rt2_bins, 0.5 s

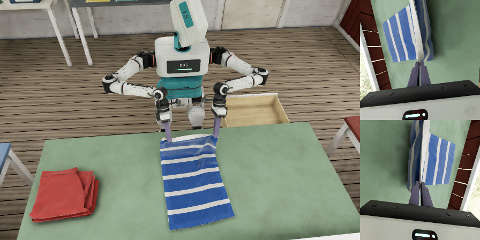R 568 -124 976, 48 12 -87, 87 1 49, 6. L 563 132 977, 49 -10 -87, -87 -2 -49, 4. Base. Camera 1432 -175 2125, -65 8 -75, 11 99 1

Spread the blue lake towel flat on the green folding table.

0 102 127 102 124 145 129 241 100 126 103 131 145 131 255 128 128 128
